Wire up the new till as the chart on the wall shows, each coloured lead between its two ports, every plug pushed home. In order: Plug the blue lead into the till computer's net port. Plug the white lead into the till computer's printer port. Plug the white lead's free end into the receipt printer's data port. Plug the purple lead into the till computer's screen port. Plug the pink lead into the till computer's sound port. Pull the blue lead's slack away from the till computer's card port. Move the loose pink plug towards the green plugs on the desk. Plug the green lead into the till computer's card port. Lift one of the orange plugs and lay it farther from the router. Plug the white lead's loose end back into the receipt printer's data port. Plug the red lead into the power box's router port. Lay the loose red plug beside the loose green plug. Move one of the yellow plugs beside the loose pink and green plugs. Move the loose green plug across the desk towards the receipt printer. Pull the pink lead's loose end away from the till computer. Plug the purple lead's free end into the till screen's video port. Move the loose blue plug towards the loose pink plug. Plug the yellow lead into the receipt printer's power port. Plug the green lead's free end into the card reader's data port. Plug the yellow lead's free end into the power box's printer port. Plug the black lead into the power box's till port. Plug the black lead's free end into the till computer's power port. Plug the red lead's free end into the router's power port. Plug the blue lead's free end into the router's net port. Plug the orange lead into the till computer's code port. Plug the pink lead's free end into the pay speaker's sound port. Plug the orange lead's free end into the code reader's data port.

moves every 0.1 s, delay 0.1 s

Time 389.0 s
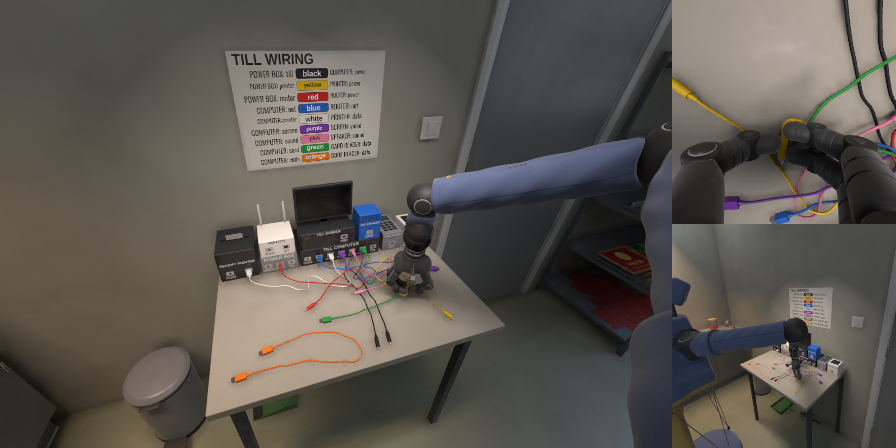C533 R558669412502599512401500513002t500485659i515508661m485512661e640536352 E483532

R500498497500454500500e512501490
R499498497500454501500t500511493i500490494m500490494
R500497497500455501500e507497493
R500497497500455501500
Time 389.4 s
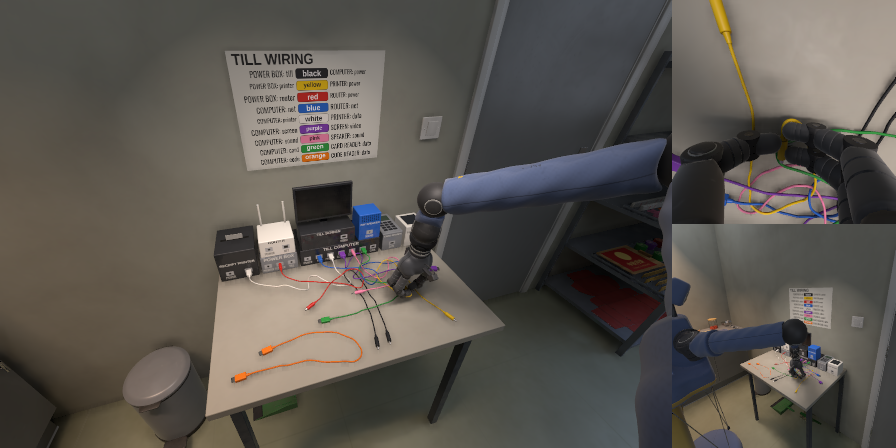C533 R557669411494599510414500448002t500485659i515507661m485512661e644535349 E483532

R499497498500455500500t500512493i500489494m500489494
R499498498500455500500e505508498
R499497498500456501500t500513492i500488493m500488493e504512499
R500498497500457501500e503514500
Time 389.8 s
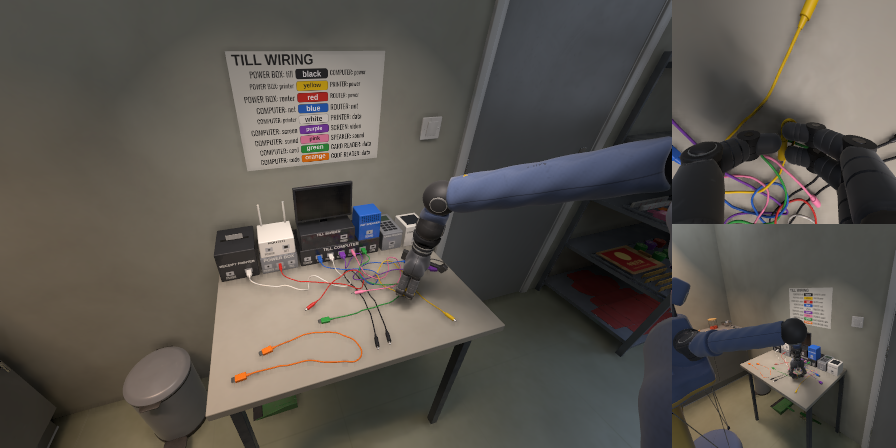C533 R558669410489599504464500407002t500485659i515507661m485512661e645537348 E483532

R499497498500456500500t500515491m500487493e501516503
R499498497500456500500
R498498498500455500500e495509507
R498497498500454500500i500487492m500486492
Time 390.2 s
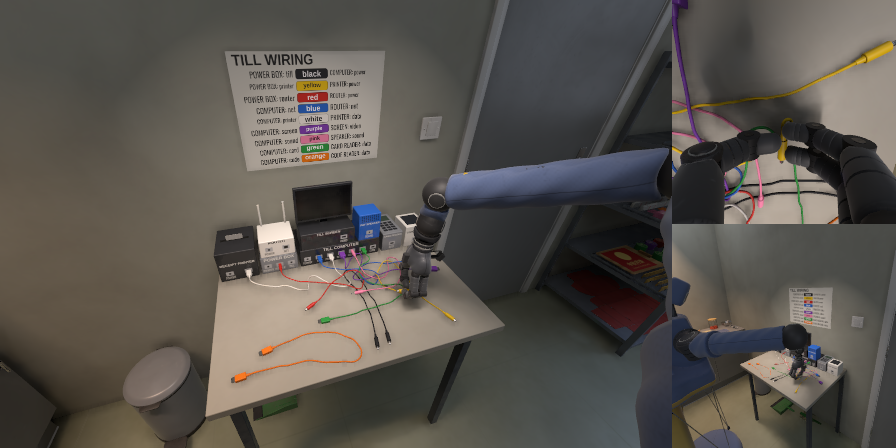C533 R557669409488599496528500404001t500485659i515507661m485512661e644541350 E483532

R498497498500455500500
R498497497500454501500
R498498497500454500500
R499498497500455500500
